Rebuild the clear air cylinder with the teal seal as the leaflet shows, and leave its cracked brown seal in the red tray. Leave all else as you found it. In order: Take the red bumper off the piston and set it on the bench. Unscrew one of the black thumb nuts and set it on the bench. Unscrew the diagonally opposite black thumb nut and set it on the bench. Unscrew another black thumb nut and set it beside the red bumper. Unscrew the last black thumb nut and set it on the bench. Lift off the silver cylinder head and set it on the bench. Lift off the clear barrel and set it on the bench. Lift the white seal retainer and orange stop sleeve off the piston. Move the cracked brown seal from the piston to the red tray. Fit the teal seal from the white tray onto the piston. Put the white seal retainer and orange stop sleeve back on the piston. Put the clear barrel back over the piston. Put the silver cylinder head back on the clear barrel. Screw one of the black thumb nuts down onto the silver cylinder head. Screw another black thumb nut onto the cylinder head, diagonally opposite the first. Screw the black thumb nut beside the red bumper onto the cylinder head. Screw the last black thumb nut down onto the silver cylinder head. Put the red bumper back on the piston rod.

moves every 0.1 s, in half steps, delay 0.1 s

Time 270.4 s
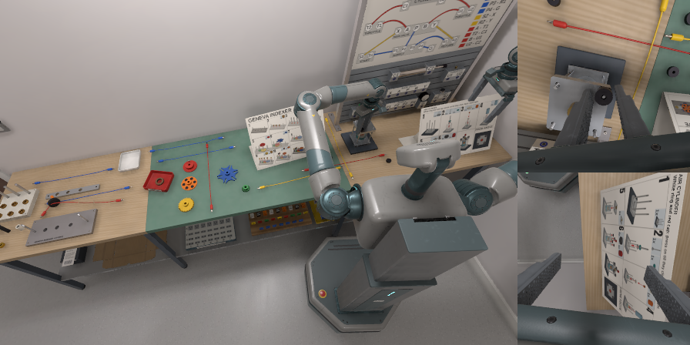C555 R722717469500600500497500600128e761682401 L611765493500600500420500440034e532692463

L498498498500356500500
L498496498502358500500e510470492
L498498498500358500500
L498498498502358500500
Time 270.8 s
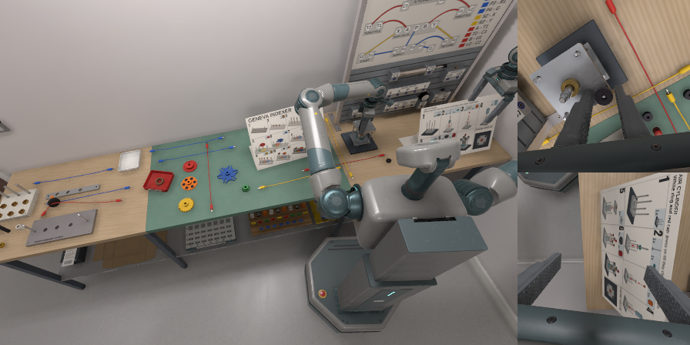C555 R722717469500600500497500600128e761682401 L611765493500600500489500401034e533687462

L498498498500356498500e512464488
L498498498502356500500
L496496497500356500500
L496498497500358500500
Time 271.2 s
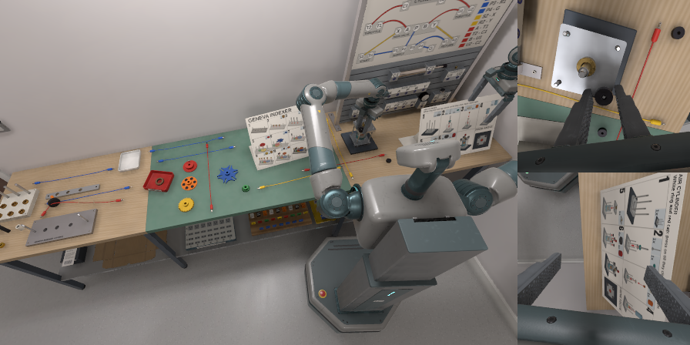C555 R722717469500600500497500600128e761682401 L611765493500600500565500424034e535681460

L498498500500358500500
L498498498502358500500
L498498498502358500500e526460482
L498496498502358500500
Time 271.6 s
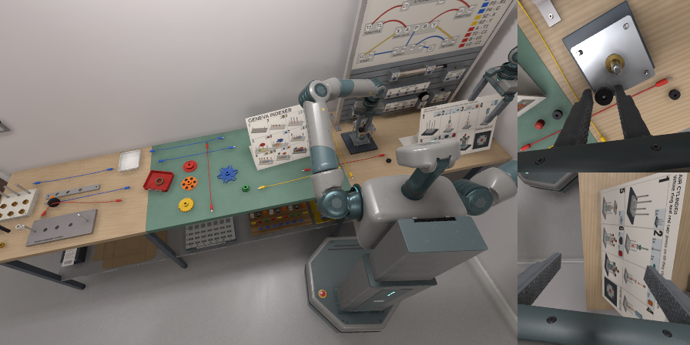C555 R722717469500600500497500600128e761682401 L611765493500600500600500494034e537675458

L498498498500356500500
L498498498500356500500
L496498497500356500500
L496498497500364500500e539458477
